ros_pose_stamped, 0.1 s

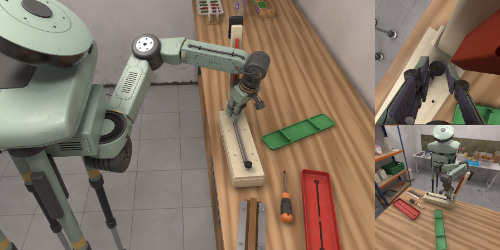R 646 253 96, -16 23 -96, 83 56 0, 26. Base. Camera 438 -662 889, 2 73 -68, 100 -4 -1
pose: {position: {x: 0.6455, y: 0.2526, z: 0.0965}, orientation: {x: -0.462, y: -0.876, z: -0.065, w: 0.124}}
gripper: {position: 0.0259}
base: {forward: 0.0000, left: 0.0000, turn_left: 0.000}

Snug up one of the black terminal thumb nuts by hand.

pose: {position: {x: 0.6458, y: 0.2530, z: 0.0957}, orientation: {x: -0.464, y: -0.875, z: -0.066, w: 0.123}}
gripper: {position: 0.0115}
